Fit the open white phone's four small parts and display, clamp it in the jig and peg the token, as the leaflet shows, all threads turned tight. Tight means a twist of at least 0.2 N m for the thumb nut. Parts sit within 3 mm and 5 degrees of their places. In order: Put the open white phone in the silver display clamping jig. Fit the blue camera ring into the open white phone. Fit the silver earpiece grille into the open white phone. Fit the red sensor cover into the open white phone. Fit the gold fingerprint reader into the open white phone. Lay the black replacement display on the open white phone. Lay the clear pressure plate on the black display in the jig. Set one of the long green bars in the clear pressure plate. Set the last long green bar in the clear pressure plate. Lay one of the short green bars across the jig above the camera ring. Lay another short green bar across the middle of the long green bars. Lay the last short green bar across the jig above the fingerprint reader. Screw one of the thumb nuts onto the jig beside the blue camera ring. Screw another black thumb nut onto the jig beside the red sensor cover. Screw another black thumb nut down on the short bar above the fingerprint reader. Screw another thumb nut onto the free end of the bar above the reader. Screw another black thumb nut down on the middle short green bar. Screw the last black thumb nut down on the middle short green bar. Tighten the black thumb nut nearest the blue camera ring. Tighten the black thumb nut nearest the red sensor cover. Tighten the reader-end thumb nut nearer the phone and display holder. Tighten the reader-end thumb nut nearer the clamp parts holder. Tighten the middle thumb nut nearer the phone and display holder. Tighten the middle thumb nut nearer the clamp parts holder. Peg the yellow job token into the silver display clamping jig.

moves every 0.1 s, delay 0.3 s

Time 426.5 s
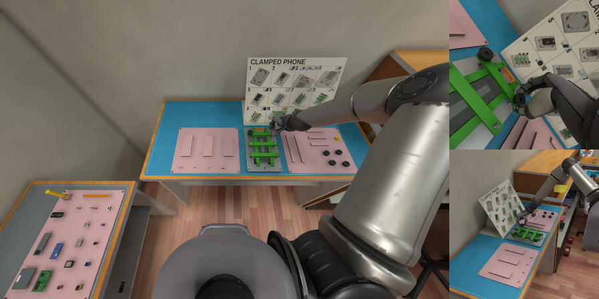C560 R557636354499600499504501600018t511524604i520554605m505555605r492536547e556530291 E500559

R499499500500462500500t497498500i499500499m500502500
R499499499500443501500t498497500i500502500m500503500
R498498500500433501500t498496500i500503500m500504500
R497497501501429501500i500502500
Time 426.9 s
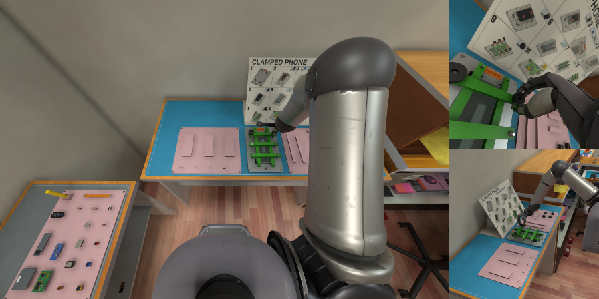C560 R559636354500600499533500594021t512523604i520555605m505556605r492536547e549529292 E500559

R500497501502427500500e589562470
R504497500503428499500t501499500i500502500r500499503
R506497500503428500500t502499500r500498505
R505497500502428500500t502500500r500499504
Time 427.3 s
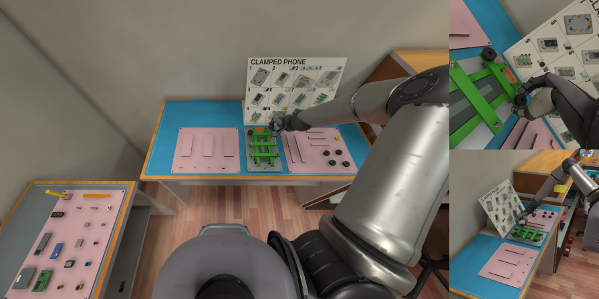C560 R556637354499600498462502593028t510519604i520558605m505560605r492536547e582541284 E500559

R503498500501428501500t502501500i500495500m500495500r500499506
R501499499500428501500
R499499498499436501500i500495500m500495500r500500503
R498499498499457501500i500499500m500495500
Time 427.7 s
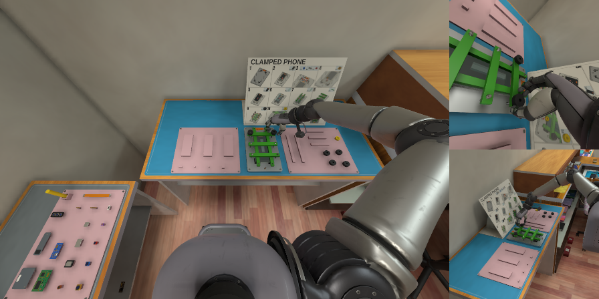C560 R557636354501600500407501537030t512518604i520560605m506560605r492534552e588559286 E500559

R498499497500478501500i500498500m500499500
Rt500505499i499496499m500499499r500500499
R500499497500498500500t501511498i499494498m500497498r500500498
Rt501516496i499491497m500494497r500500497
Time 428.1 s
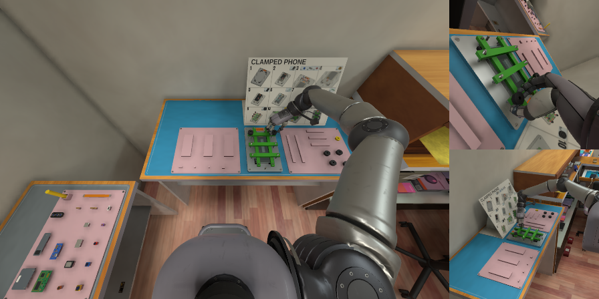C560 R558636354500600500404500472024t513519604i520557606m505554605r492534556e578566295 E500559

Rm500493497
R500498499500501500500t501512497i499492498r500500498
R500498499500518499500t501509498i499494499m500494499r500500498
R500498499500540499500r500500498
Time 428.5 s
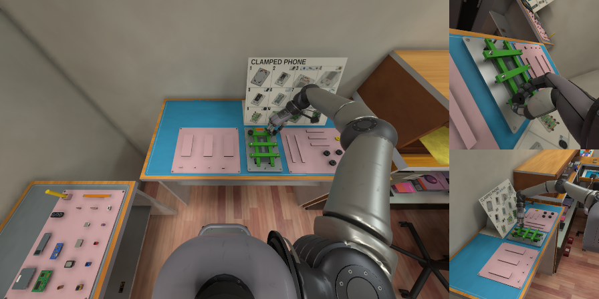C560 R557636354500600500405500470019t513523604i520554605m505554604r492534553e577567295 E500559

R500498499500559500500t501511497i499492498m499494498r500500498
R500499499501568500500t502512497i498491497m499493497r500500498
R500499499501572501500t502514496i498490497m499492497r500500498
R498499499501573501500r500501498
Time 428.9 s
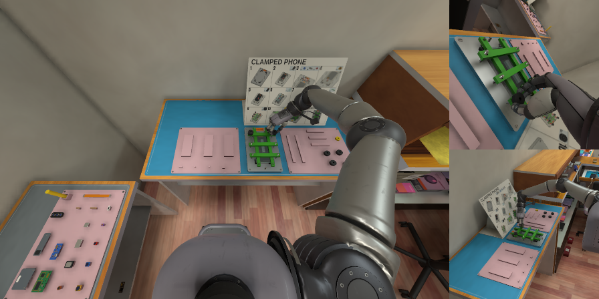C560 R558636354501600500400501493019t512523604i520555606m506554605r492534551e584562289 E500559

R497499499501573501500
R497499499501572501500r500501499
R499499498500572501500
R501498498500573500500t505516496i499493498r500501499
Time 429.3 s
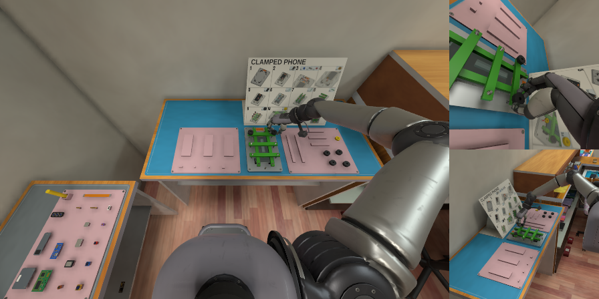C559 R557636354501600499425501566018t512523604i520554605m505553605r492535548e588549282 E500559

R502498498501571499500
R503499498501567498500t507515496
R502498498501546498500t504508498i499496498m500496498
R500499498501509499500t498500500i499498500m500499500
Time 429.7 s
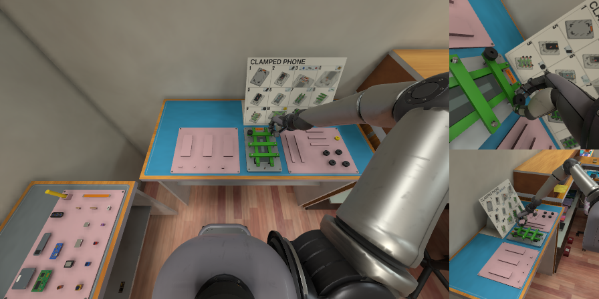C560 R557636354499600498495502600018t509523604i520553605m504554605r492536547e559530290 E500559

R499499499501474500500t497498500i499500500m500501500
R499499499500448500500t498497500i500501500m500502500
R498499499500435501500t498496499i500502499m500504499
R497498500501429500500t499496500i500502500m500504500
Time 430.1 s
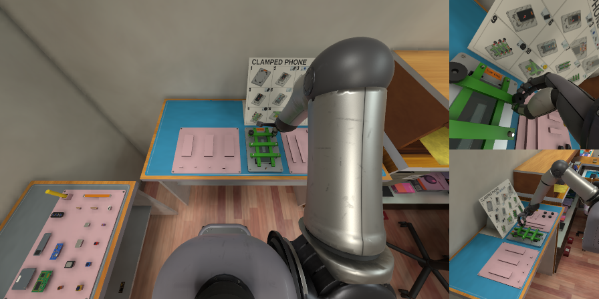C560 R559636354500600499531501595020t510522604i520556606m504555605r492536547e546529292 E500559

R499497500502428500500t499498500i500502500m500503500e601562466
R503497500503428500500t500499500m500501500
R506497500502429500500t502500500i500502499m500501500r500499504
R506497500501429501500m501501500
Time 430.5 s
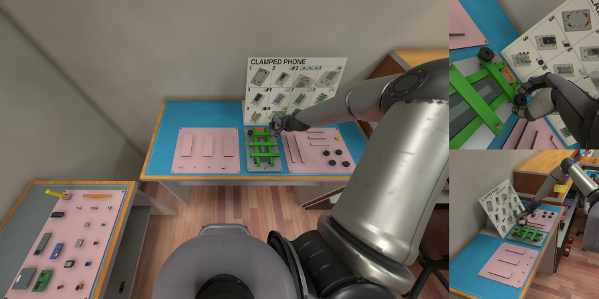C560 R556637354500600498458502591028t509518604i520558606m504559605r492536547e581540284 E500559

R504498500501429501500t503500501i500495500m501497500r500498508
R500499499500428501500i500497500m501496500
R498499498500431501500i500496500m500496500
R498499498500450501500i499501500m500496500r500500501
